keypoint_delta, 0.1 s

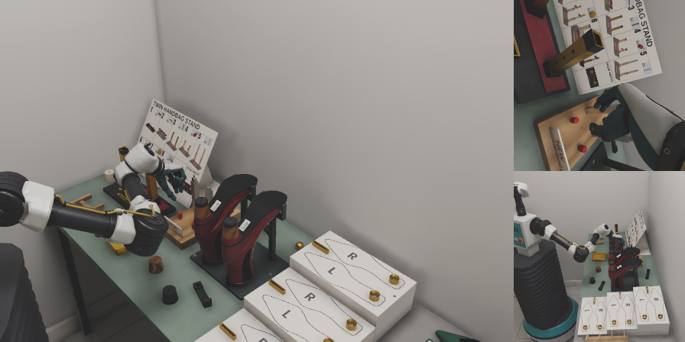R -274 943 1398, 34 94 -8, 22 0 98, 30, tips 15 25 124, 24 69 125, 7 70 125, -10 40 66, -22 39 60. Base. Camera 1076, 0 52 85, 100 0 0

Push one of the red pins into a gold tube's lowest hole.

R507528495493500492503499499t500500500i500500500m500500500r500500500l500500500 B500500500
